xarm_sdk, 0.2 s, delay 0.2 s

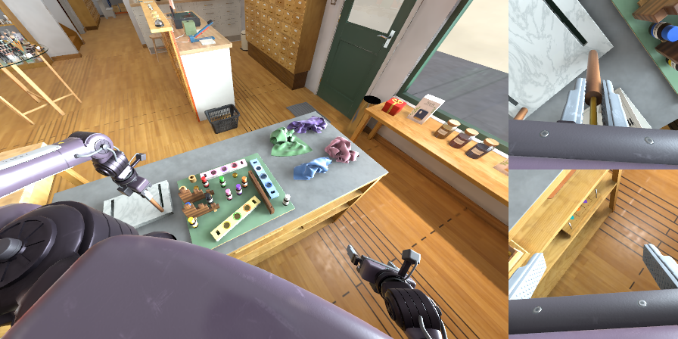R 370 -259 193, 64 0 -77, 1 -100 0, 110. L 245 569 183, 1 -1 -100, 7 -100 1, 17. Base. Camera 120 33 793, 56 25 -79, 41 -91 0
right.set_servo_cartesian([369.7, -259.1, 192.9, 179.7, -40.0, 0.6])
right.set_gripper_position(850)
left.set_servo_cartesian([244.6, 568.6, 183.5, 179.6, -0.5, 4.2])
left.set_gripper_position(130)
base.move(0.0, 0.0, 0.0)

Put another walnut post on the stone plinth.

right.set_servo_cartesian([369.6, -259.1, 193.0, 179.7, -40.0, 0.5])
left.set_servo_cartesian([245.0, 568.9, 174.8, 179.7, -0.3, 4.2])
left.set_gripper_position(0)
